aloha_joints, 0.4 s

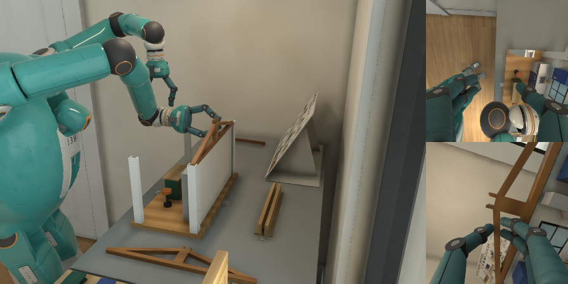R joints 117 9 -123 88 -137 100 123, 582 -27 241, 90 -43 -2, -15 -28 -95, 9, tips 0 -14 145, 12 13 147, -12 12 147. L joints 111 65 -86 111 -70 84 43, 405 157 269, 3 0 -100, 91 -41 3, 65, tips 0 42 146, 12 -41 146, -12 -41 147. Torso joints 489. Base. Camera 464 -1097 584, 9 93 -35, 99 -11 -1
[1.938, 1.142, -1.493, 1.937, -1.214, 1.474, 0.743, 0.52, 0.000, 0.042, 0.146, 0.012, -0.041, 0.146, -0.012, -0.041, 0.147, 2.037, 0.149, -2.144, 1.532, -2.387, 1.754, 2.142, 0.07, 0.000, -0.014, 0.145, 0.012, 0.013, 0.147, -0.012, 0.012, 0.147, 0.489, 0.000, 0.000, 0.000]

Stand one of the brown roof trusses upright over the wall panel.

[1.863, 1.323, -1.502, 2.046, -1.259, 1.464, 0.655, 0.52, 0.000, 0.042, 0.146, 0.012, -0.041, 0.147, -0.012, -0.041, 0.147, 2.041, 0.148, -2.140, 1.540, -2.383, 1.762, 2.143, 0.18, 0.000, -0.021, 0.145, 0.012, 0.020, 0.147, -0.012, 0.020, 0.146, 0.489, 0.000, 0.000, 0.000]
